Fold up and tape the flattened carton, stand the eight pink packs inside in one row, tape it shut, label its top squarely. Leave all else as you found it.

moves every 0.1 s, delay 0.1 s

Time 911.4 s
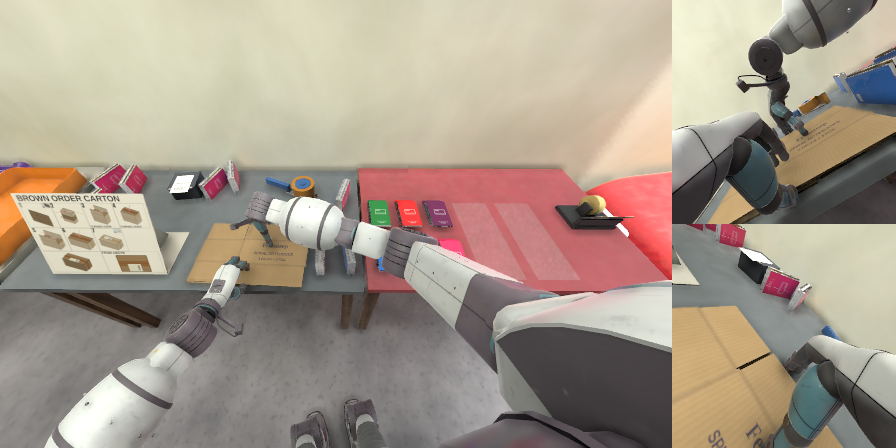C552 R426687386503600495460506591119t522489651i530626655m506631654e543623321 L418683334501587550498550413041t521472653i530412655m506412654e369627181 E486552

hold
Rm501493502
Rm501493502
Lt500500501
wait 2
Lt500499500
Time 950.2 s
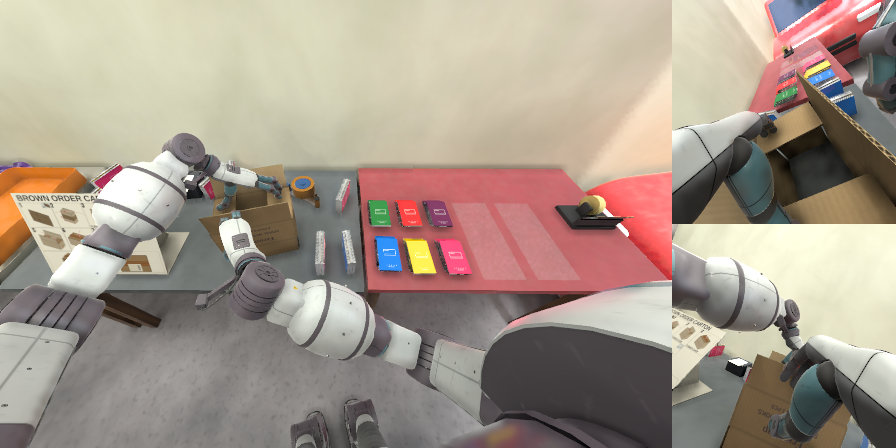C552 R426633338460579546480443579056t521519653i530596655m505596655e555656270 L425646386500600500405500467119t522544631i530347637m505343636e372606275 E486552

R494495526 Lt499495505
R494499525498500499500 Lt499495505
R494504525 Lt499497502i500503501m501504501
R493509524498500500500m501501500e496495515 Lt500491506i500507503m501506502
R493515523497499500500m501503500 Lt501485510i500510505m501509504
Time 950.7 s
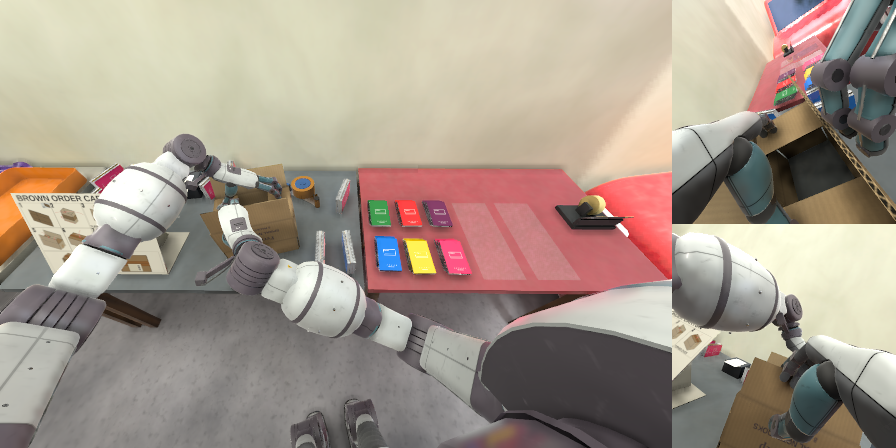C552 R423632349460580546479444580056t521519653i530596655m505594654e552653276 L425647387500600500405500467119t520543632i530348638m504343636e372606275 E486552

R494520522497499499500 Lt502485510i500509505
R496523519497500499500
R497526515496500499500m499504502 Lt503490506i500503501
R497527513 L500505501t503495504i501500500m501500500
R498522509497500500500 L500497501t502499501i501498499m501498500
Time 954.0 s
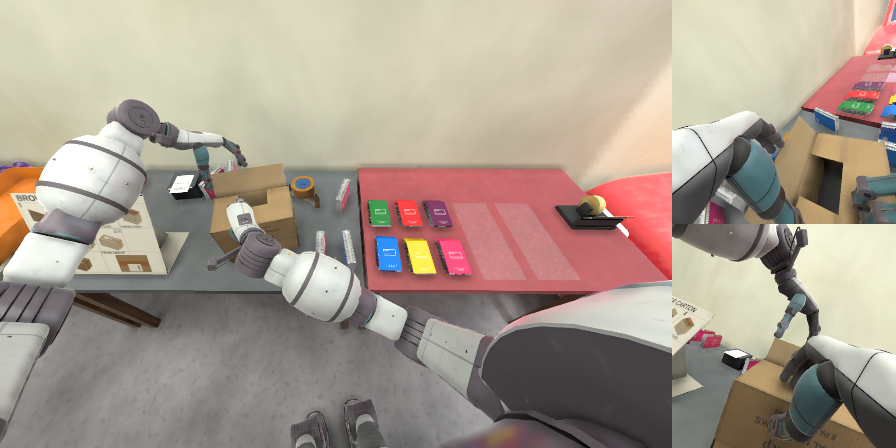C552 R420644360460582542478447582056t521519653i530596655m506596654e551652280 L408621398524597491449505414113t521514652i530380654m506381654e366598275 E486552

L478507515495475493500t500490501i500510500m500511500
L478508515495475493500t500490500i500511500m500510500
Rm499499500 L478509515495474493500t500490500i500505500m500505500
L479511514495475494500t500490500i500505500m500504500
L482521512496479495500t500489500i500503500
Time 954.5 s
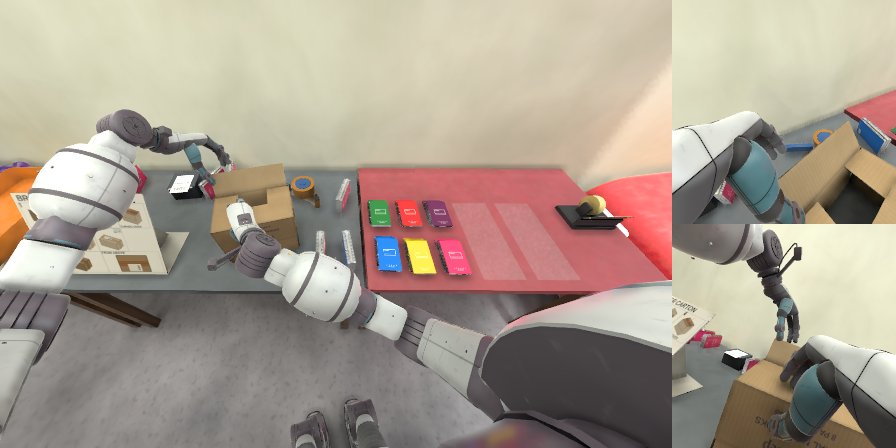C552 R420644360460582542478447582056t521519653i530596655m506596654e551652280 L398624406540592496493499400083t521498653i530394654m506395654e365599272 E486552

L487530509497484496500t500494500
Rm500499501 L494535501499490498500t500495500
L500530493i500502500m500501500
L504513484t500494500i500504500m500502500
L506496478501500501500t500499500i500501500m499500500
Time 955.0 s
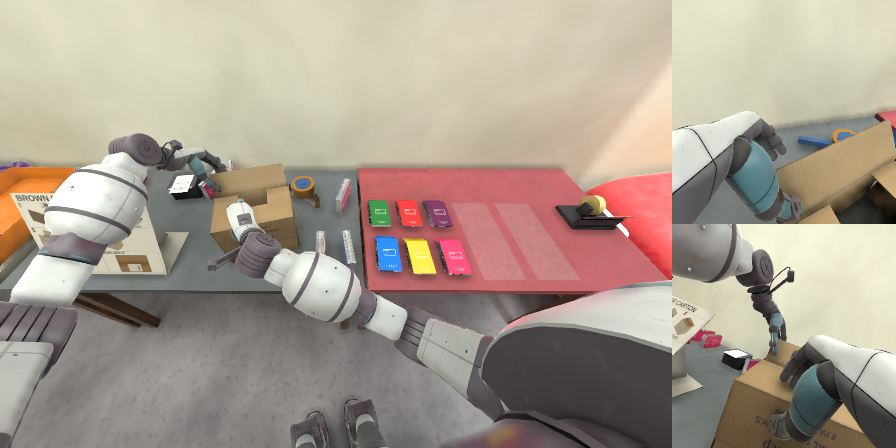C552 R420644360460582542478447582057t521519653i530596655m506596655e551652279 L394637407544590501512495401071t522489653i530397654m506397654e366604268 E486552

L507487474t500499500i500499500m500499500
L507487474501501500500
L507487475e485498476
L507487475501500500500
L507489474501500500500
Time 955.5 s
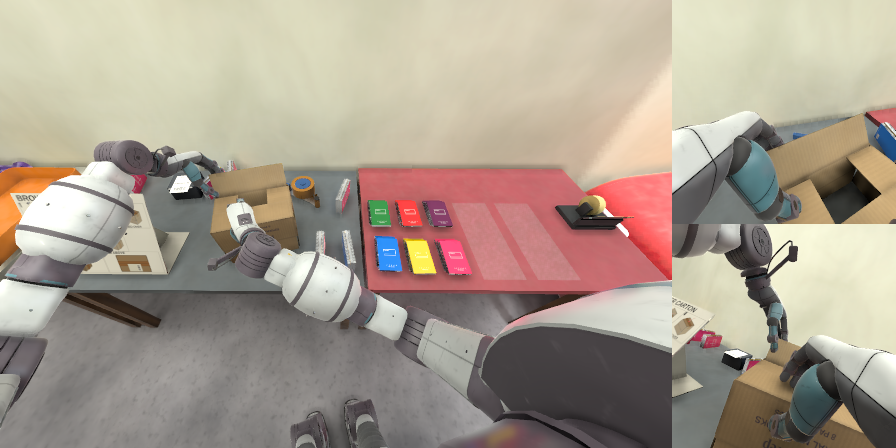C552 R420644360460582542478447582057t521519653i530596655m506596655e551652279 L397630394543590503512498401070t521487653i530397654m506397654e359606256 E486552

L507492473502501499500
L507498473502504499500
L508503473502507499500i501504500
Rm500501500 L514506476502508500500
L518509480502509500500i501505500m500503500
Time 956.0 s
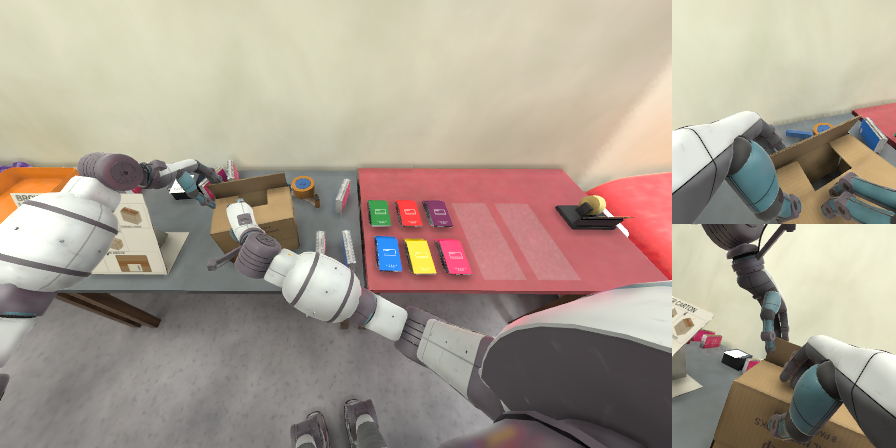C552 R420644360460582542479447582056t521519653i530596655m506595654e551652279 L401629380543590505507502400072t521487653i530394654m506394655e353606243 E486552

L515516484502510499500
Rm499501501 L508524487502510499500i501504500m500504500
L503529490501510499500i500503500
Rm499502501 L500530494500509499500i500501500m500506500
Rm499501501 L500522498i499498500
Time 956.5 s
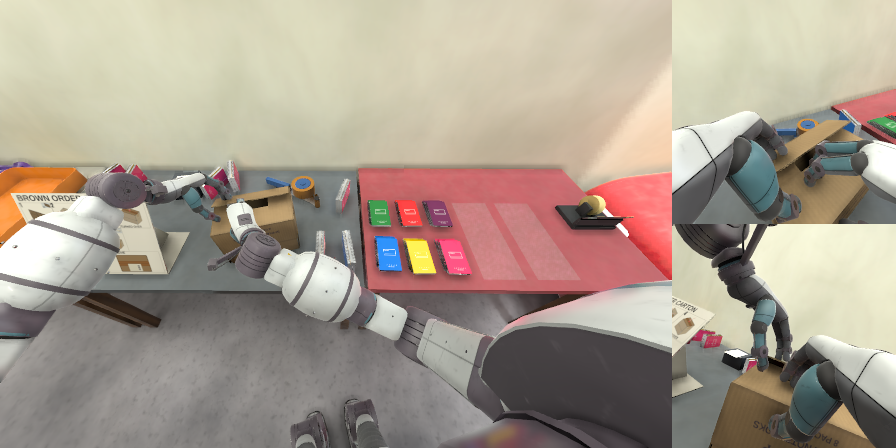C552 R420644360460582542478448582057t521519653i530596655m506596654e551652280 L405636373544590503491508401069t521487653i530399654m506395654e352608236 E486552

L501512501m500505501
hold
Li500499500
Rm500499501
R500504501 L501507500
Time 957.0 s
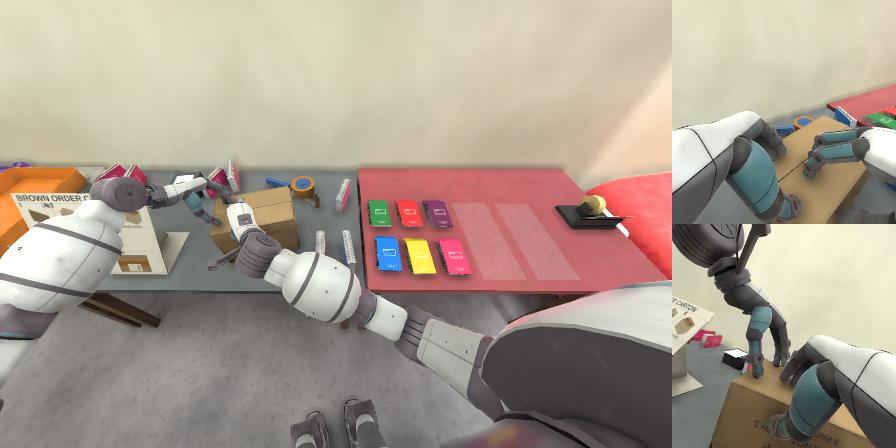C552 R420644360461582542478448582057t521519653i530596655m506598654e551652280 L405639373544590502488508401070t522487653i530397654m506397654e353609236 E486552

R501493499e500498506 L501496500
R501477496e497496510 L501480500
R501463494 L500466501
R501459492m500498500 L500460501m500502500
R502461491 L500461500m500500499
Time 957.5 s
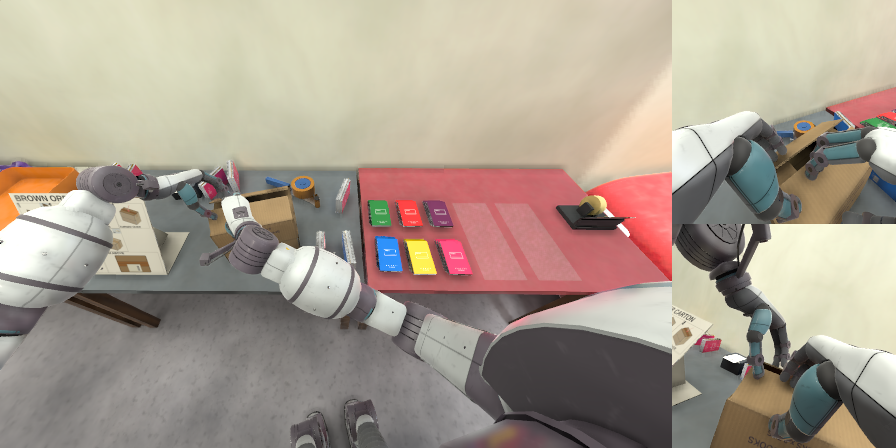C552 R421633357461582541479448583057t521519653i530596655m506596655e550651282 L406629372544590501488507401068t522487653i530397654m506400655e352606236 E486552

R502461491m500500499e489493513 L500461500m500498500
R501472494e492494511 L500472500m500497500
hold
R500501500
hold
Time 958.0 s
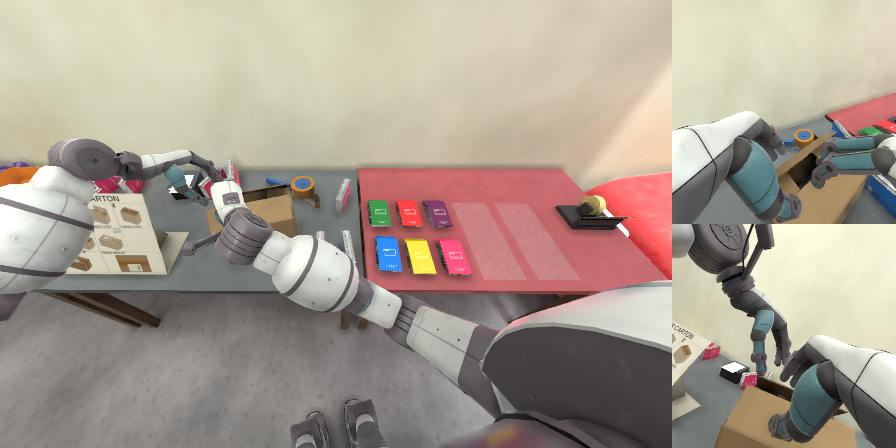C552 R421620354461582541478449583057t521519653i530596655m506596654e545649286 L406616372544590501488507401070t522487653i530397654m506397655e349601239 E486552

hold
hold
L500501500
R500502500 L500501500
hold
hold
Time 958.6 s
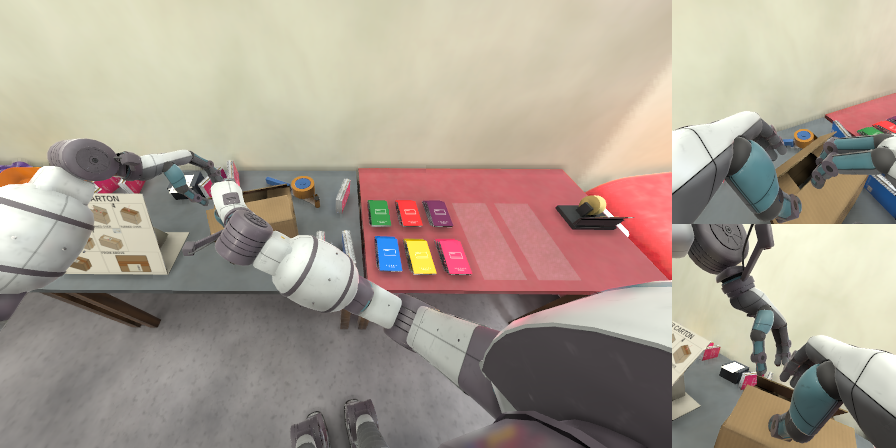C552 R421620355461582541479449583057t521519653i530596655m506596654e545649286 L406615372544590501488507401070t522487653i530397654m506397655e349601239 E486552

hold
R500486500e502489521
R500474500e500483531
R500478501e498487522 L500500500
R500494500
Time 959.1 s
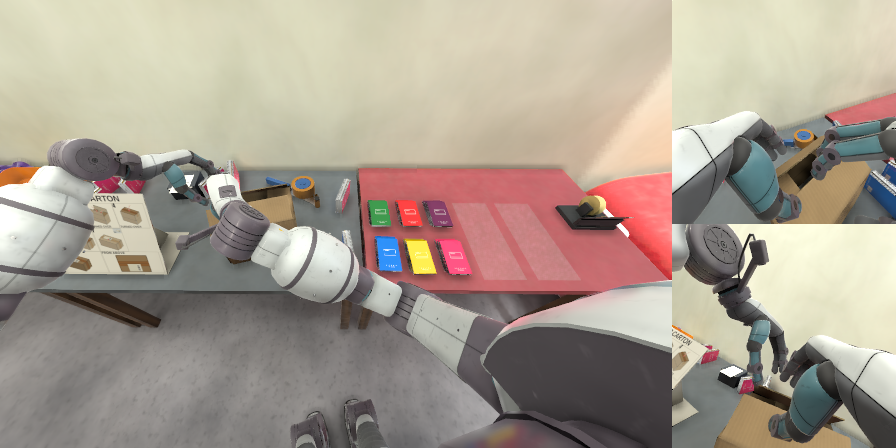C552 R421613355460582541479448583057t521519653i530596655m506596654e546645293 L405615372544590501488507401070t522487653i530397654m506397655e349601240 E486552

hold
hold
hold
hold
R522499504498499498500e520496508
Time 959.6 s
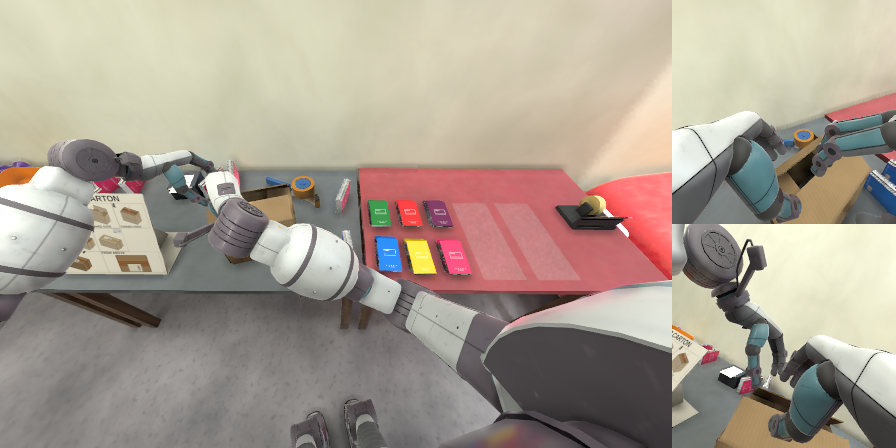C552 R421613355461582541479449583057t521519653i530596655m506596654e545644295 L405615372544590501488507401070t522487653i530397654m506397655e349601239 E486552

R545496508497498496500e543489518
R557493511496497495500e553486519
R557493510496497495500e550487513
R556493510496498495500e549487509
R554494509496498495500e549486507
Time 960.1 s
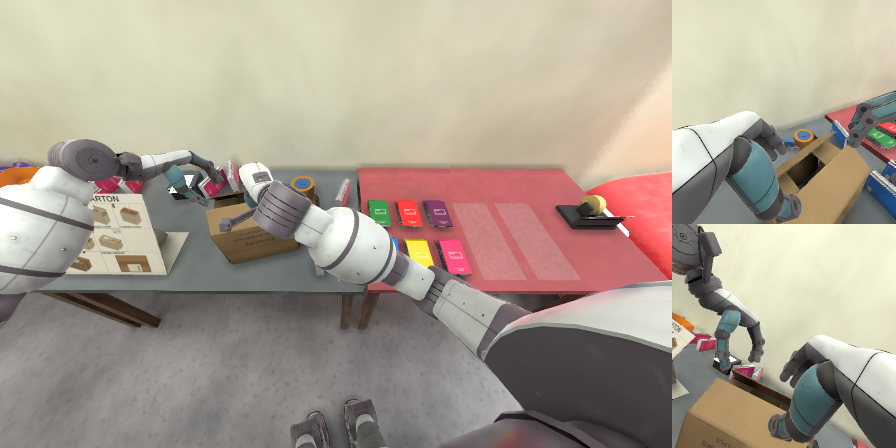C552 R445611358465587535472455585057t521519653i530596655m506596654e564640301 L405615372544590501488507401070t522487653i530397654m506397655e349601239 E486552

R554493509496497495500e550483505
R554493509496497495500e551481503
R555493510496498495500e551479502
R555494510496498495500e551477500
R555494509496498495500e552475497
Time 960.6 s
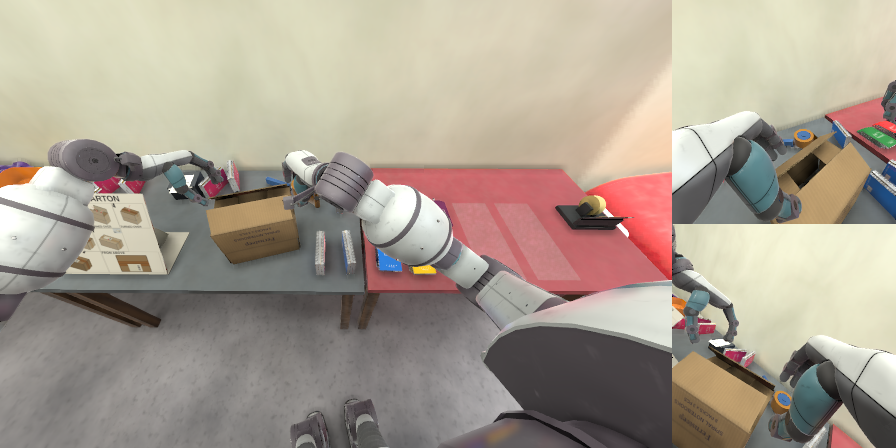C552 R473608363471592528464463586057t521519653i530596655m506596654e591631303 L405616372545590501488507401070t522487653i530397654m506397655e349601239 E486552

R554493510496498495500
R554494510495498496500
R554495509495498496500
R555494509496498495500
R555493509496497495500
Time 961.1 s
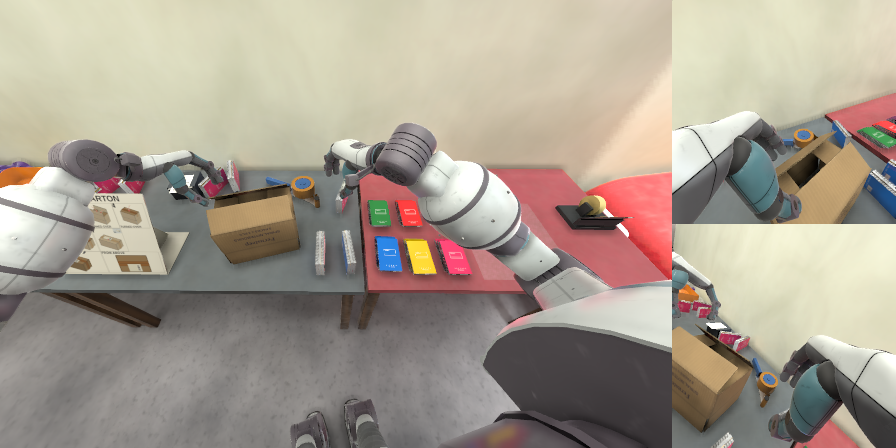C552 R502605367478595520458472587057t521519653i530596655m506596654e618617298 L405616372545590501488507401070t522487653i530397654m506397655e349601239 E486552

R554494510496497495500
R554494510496498495500
R554494509496498495500
R554494509496498496500
R554494509496498496500
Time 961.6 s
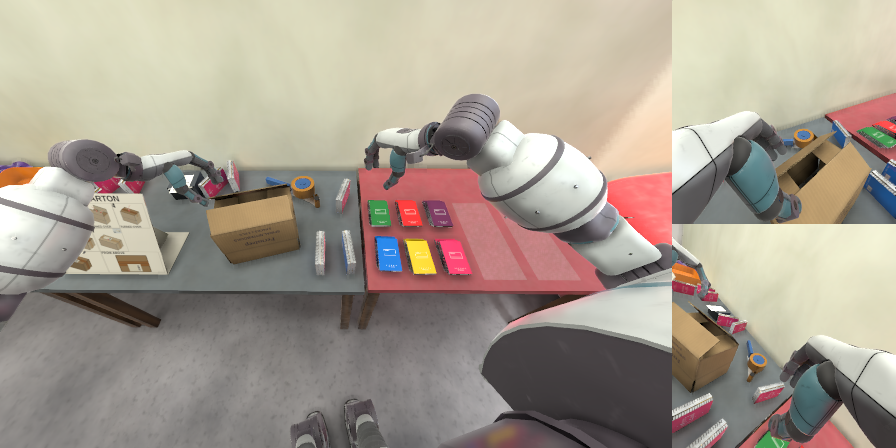C552 R531602371486598512452482586057t521519653i530596655m506596654e642597289 L405616372545590501488507401070t522487653i530397654m506397655e349601239 E486552

R555494510496498495500
R555494510497498495500
R554494509497497495500
R553494509496497495500
R554494509496498495500e515466482
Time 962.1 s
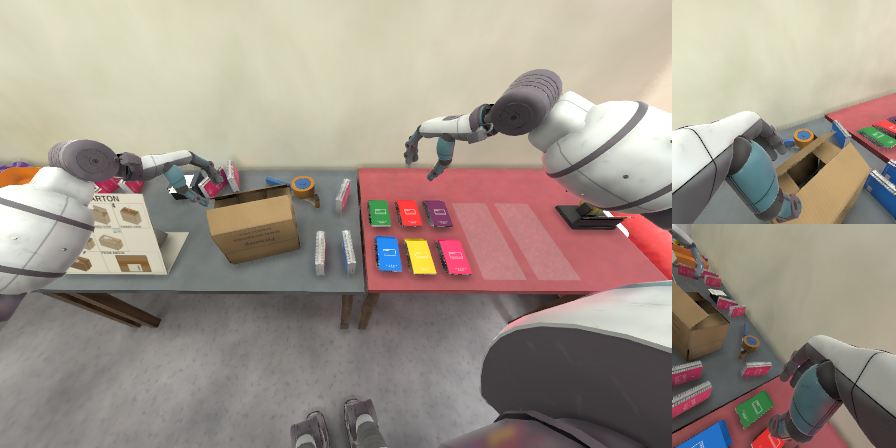C552 R560599376494600506446492584057t521519653i530596655m506596654e658573276 L405616372545590501488507401070t522487653i530397654m506397655e349601239 E486552

R554495510496498495500e509484485
R550495508496498496500e504500488
R532497505498499497500
R512499502
hold
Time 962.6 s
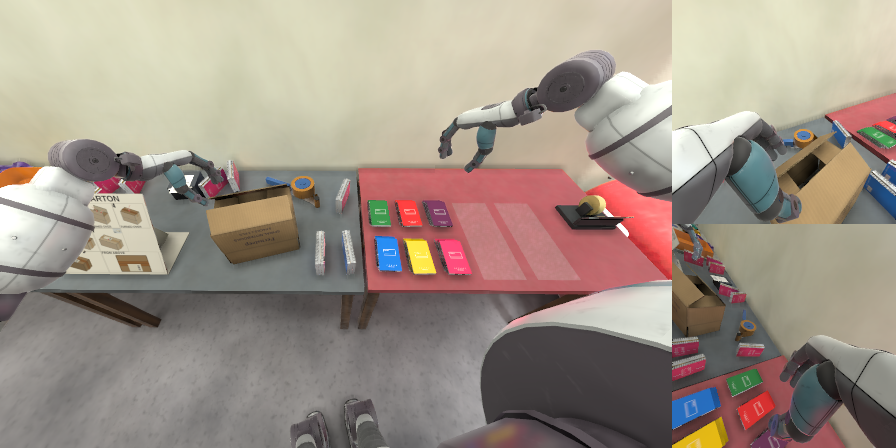C552 R582596379499600500444500583057t521519653i530596655m506596654e663567269 L405616372544590501488507401070t522487653i530397654m506397655e349601239 E486552

hold
R499499500
hold
hold
R500499500
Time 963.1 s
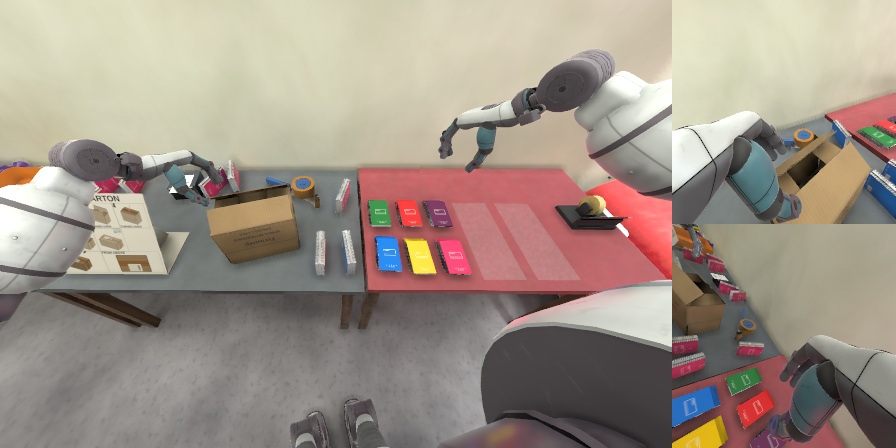C552 R583596379500600500444500583057t521519653i530596655m506596654e663566269 L405616372544590501488507401070t522487653i530397654m506397655e349601239 E486552

hold
hold
hold
hold
B501501501
B506505503
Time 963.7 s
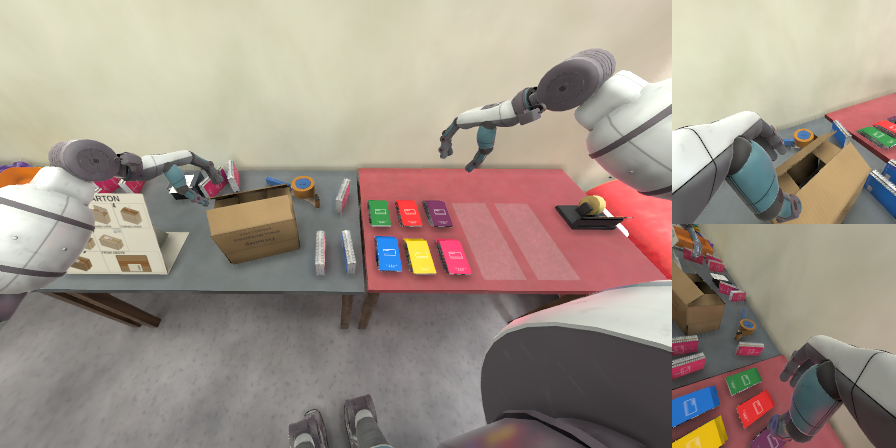C552 R582596379500600500444500583057t521519653i530596655m506596654e663566269 L405616372544590501488507401070t522487653i530397654m506397655e349601240 E486552

B512510507
B518516511
B524522515
B530527519
B534530521
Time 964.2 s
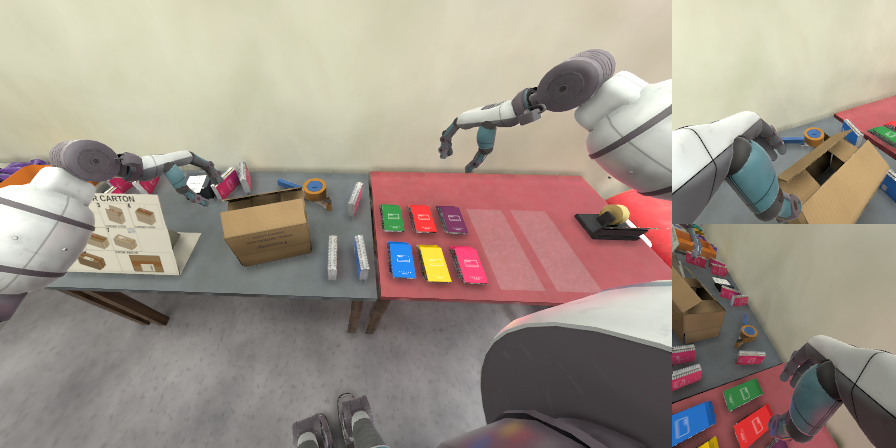C552 R582596379500600500444500583057t521519653i530596655m506596654e664566267 L405616372544590501488507401070t522487653i530397654m506397655e351601239 E486552

B538533523
B540536525
B542538527
B543539527
B543539527
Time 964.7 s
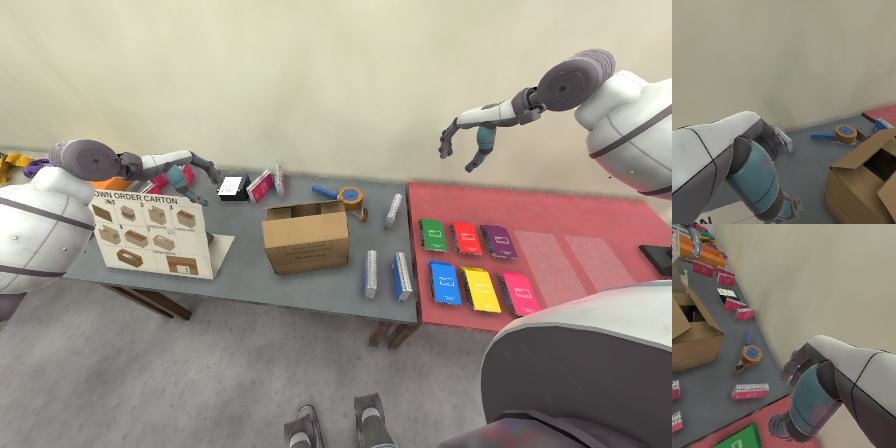C552 R582596379500600500444500583057t521519653i530596655m506596654e666566265 L405616372544590501488507401070t522487653i530397654m506397655e352601239 E486552

B542538526
B540536525
B538534524
B534530522
B530526519
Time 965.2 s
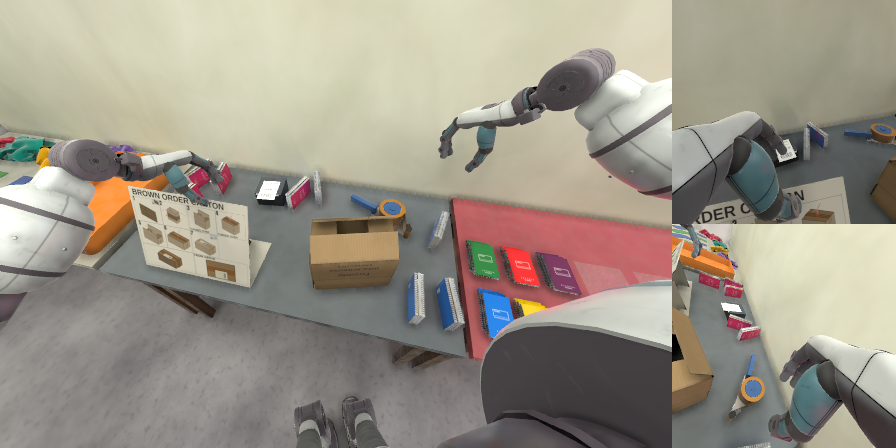C552 R583596379501600500444500583057t521519653i530596655m506596654e666566266 L405616372545590501488507401070t522487653i530397654m506397655e352601239 E486552

B524521515
B519517511
B512511507
B506505504
hold
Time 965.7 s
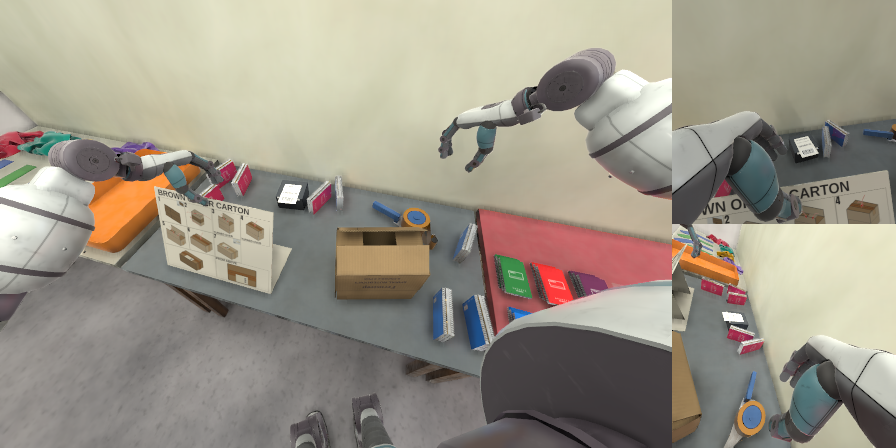C552 R583596379501600500444501583057t521519653i530596655m506596654e664566268 L406616372545589500488506401070t522487653i530397654m506397655e351601239 E486552

hold
hold
hold
hold
hold
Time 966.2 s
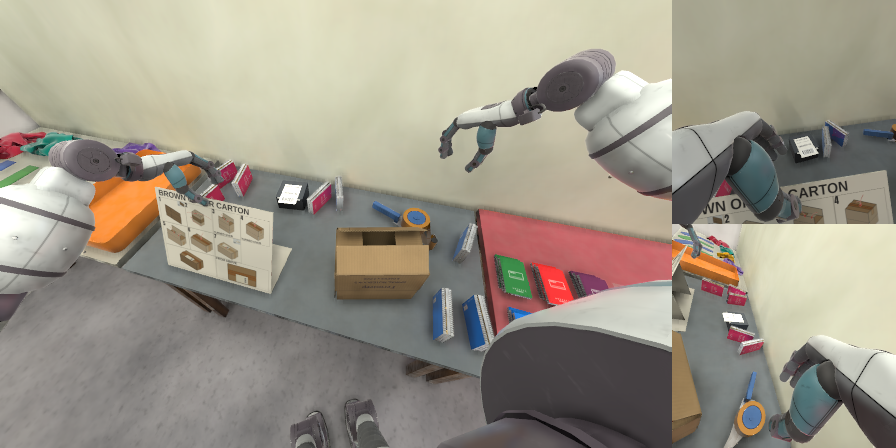C552 R582596379500600500444500583057t521519653i530596655m506596654e663566269 L405616372544590501488507401070t522487653i530397654m506397655e349601240 E486552

hold
hold
R501500500
hold
R498504502500497500500t500502500i500497499m500498500
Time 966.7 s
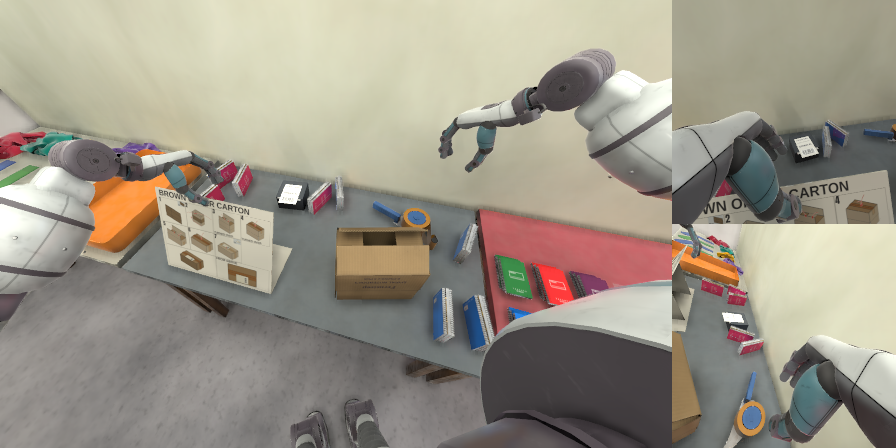C552 R582596380500600500444500583057t521519653i530596655m506596654e663566269 L405616372544590501488507401070t522487653i530397654m506397655e349601240 E486552

R494514506501488499500t500503500m500499500
R491524510502480498500t500501500i500499500m500500501
R491527512502478498500t500502500i500499500m500498500
R491527512502478499500t500506500i500497500
R490528511502477499500t500500501i500499500m500499500
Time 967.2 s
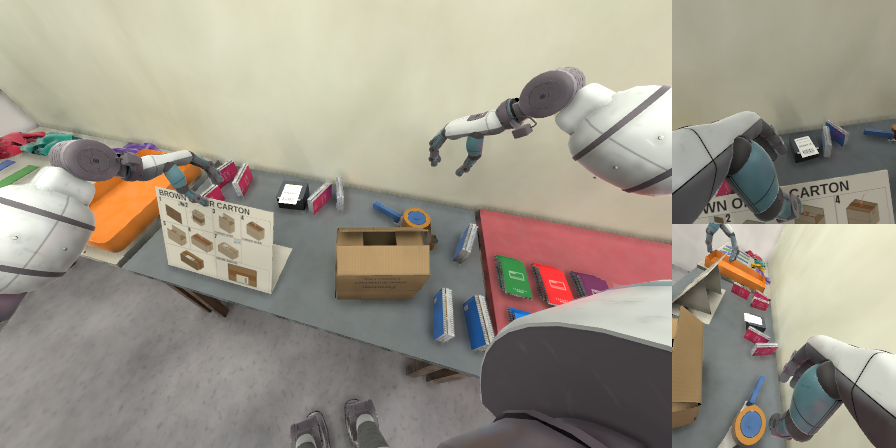C552 R579605383503600503423500564052t521521653i530594654m506595655e662564274 L405616372544590501488507401070t522487653i530397654m506397655e349601240 E486552

R489529511502476499500t500501500i500499500m500499500
R488529512502476498500t500499500i500501500
R488530513502475498500
R488530513502475498500
R488530512502475498500
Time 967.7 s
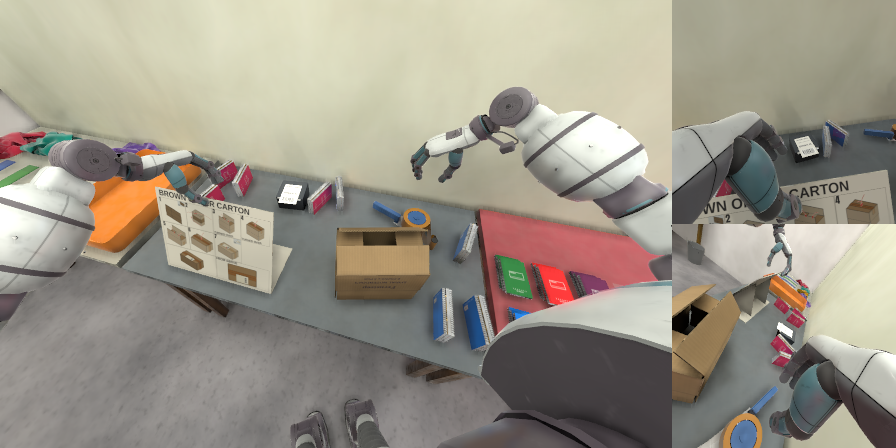C552 R573621390502600507403500525049t521523653i530593654m506593654e651584285 L405616372544590501488506401070t522487653i530397654m506397655e349601240 E486552

R488530512502475498500
R488530512502475498500
R489530512502475498500
R489529512503476497500
R489529512503476497500
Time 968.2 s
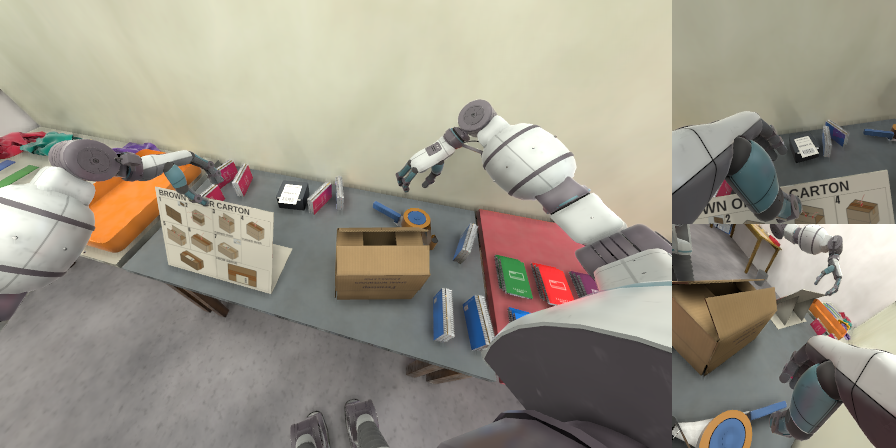C552 R567637396501599512402503480049t521523653i530593654m506593654e636596298 L405616372544590501488506401070t522487653i530397654m506397655e349601240 E486552

R489529512502475498500
R489530513502475498500
R489530513502475497500
R489530513502475497500
R489528512503476497500
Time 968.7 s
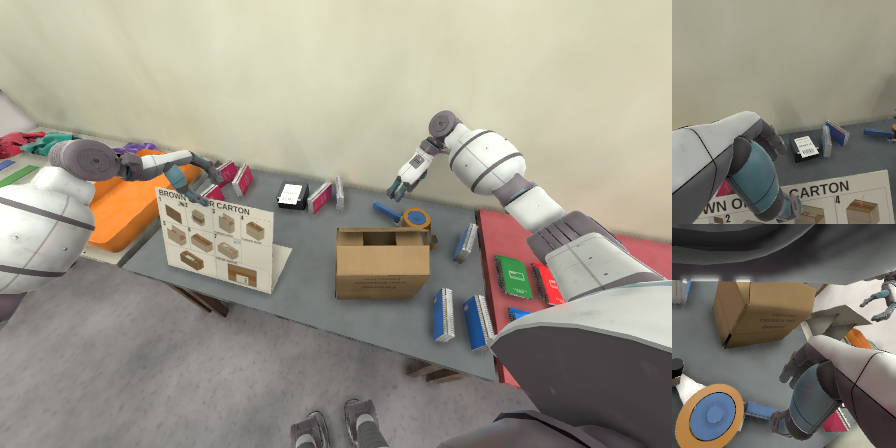C552 R561652403497599515421508439049t521523653i530593654m506593654e621601311 L405616372544590500488506401070t522487653i530397654m506397655e349601239 E486552

R493519508502484498500
R497508503
hold
hold
hold
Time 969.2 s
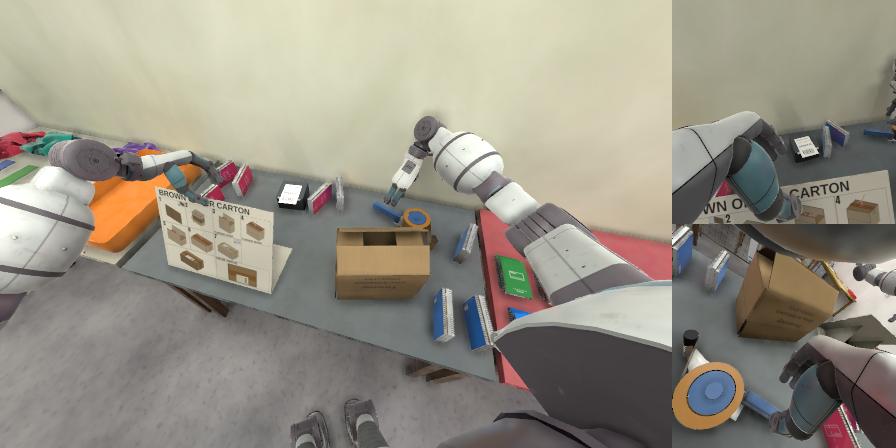C552 R559659406496599517435510425049t521523653i530593654m506593654e612602318 L405616372544590501488507401070t522487653i530397654m506397655e349601240 E486552

hold
hold
R500501501
hold
hold
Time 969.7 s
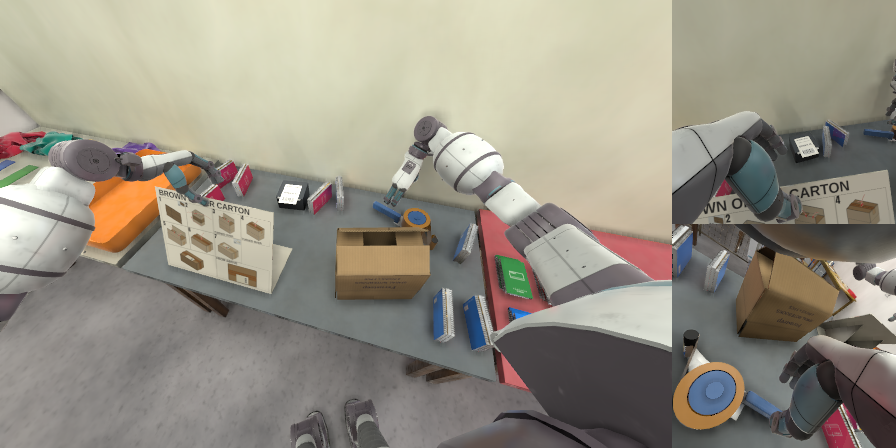C552 R559659406496599517434510425049t521523653i530593654m506593654e612602318 L405616372544590501488507401070t522487653i530397654m506397655e349601239 E486552

hold
R501521499500499500500
R501542499
R501552498
R500545500501499500500
R500536500
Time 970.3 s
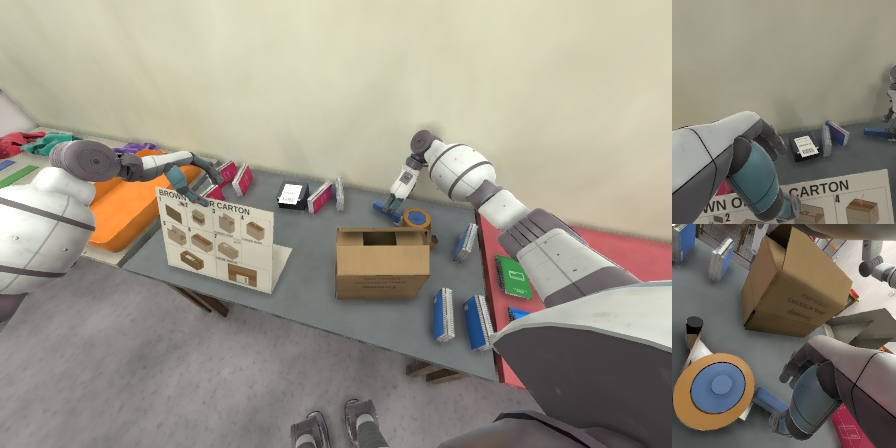C552 R559673406496599516435510424049t521523653i530593654m506593654e609606317 L406616372544590500488506401070t522487653i530397654m506397655e349601239 E486552

R500528499501500499500
R500515499
hold
R501500500
Rt500502500i500499500m500498500
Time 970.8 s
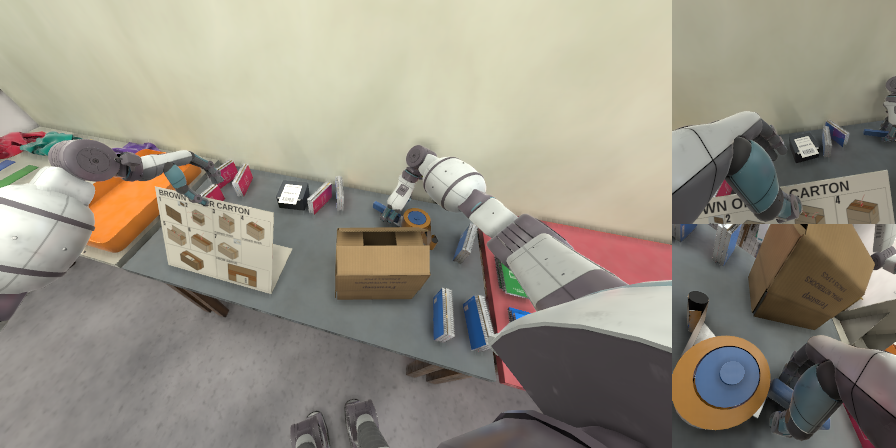C552 R559685406496598517436511424049t521523653i530593654m506593654e606609316 L405616372544590501488507401070t522487653i530397654m506397655e349601239 E486552

Rt500505500i500496500m500495500
Rm500495500
Rt500505500i500496500m500495500
Rt500504500i500496500m500495500
Rt500504500i500496500m500495500
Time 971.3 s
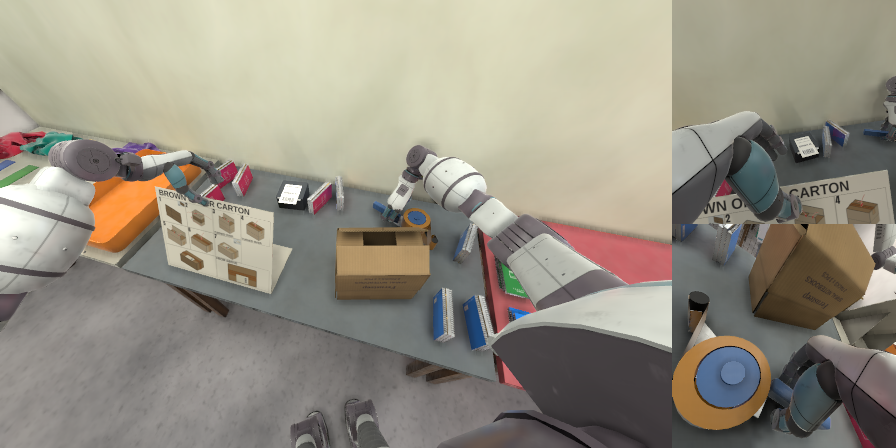C552 R559685406496598517436511424040t521528653i530589654m506588654e606609316 L405616372544590501488507401070t522487653i530397654m506397655e349601239 E486552

Rt500504500i500496500m500495500
Rt500504500i500496500m500495500
Rt500504500i500496500m500495500
Rt500504500i500496500m500495500
Rt500504500i500496500m500495500
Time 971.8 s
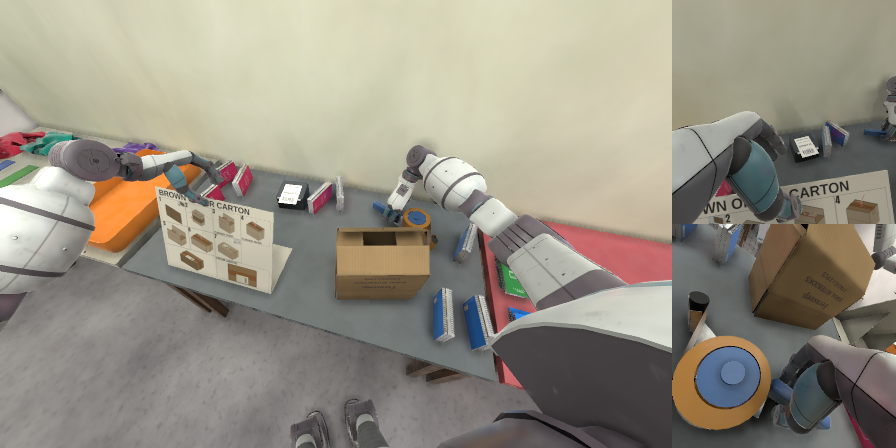C552 R559685406496598517436511424028t522534653i530583654m506580655e606609316 L405616372544590501488507401070t522487653i530397654m506397655e349601239 E486552

Rt500505500i500496500m500495500
Rt500505500i500496500m500494500
Rt500500499i500496500m500500499
Rt500500499i500496500
Rt500504499i499500500m500497499
